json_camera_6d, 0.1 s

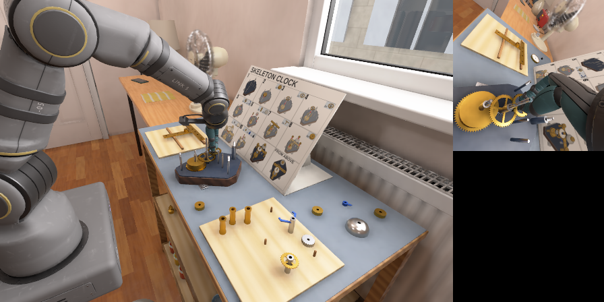R -40 -13 731, -1 87 49, 3 -49 87, 3, tips 13 29 105, 20 42 106, 5 48 106. Base. Camera 428, 1 -87 -50
{"arm": {"position": [-0.040, -0.013, 0.731], "rotation": [-1.000, -0.021, 0.021, 0.029, -0.494, 0.869], "gripper": 0.003, "thumb": [0.013, 0.029, 0.105], "index": [0.020, 0.042, 0.106], "middle": [0.005, 0.048, 0.106]}, "base": [0.000, 0.000, 0.000]}

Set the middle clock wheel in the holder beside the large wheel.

{"arm": {"position": [-0.040, -0.010, 0.733], "rotation": [-1.000, -0.020, 0.022, 0.029, -0.494, 0.869], "gripper": 0.000, "thumb": [0.012, 0.034, 0.104], "index": [0.020, 0.044, 0.106], "middle": [0.005, 0.045, 0.105]}, "base": [0.000, 0.000, 0.000]}
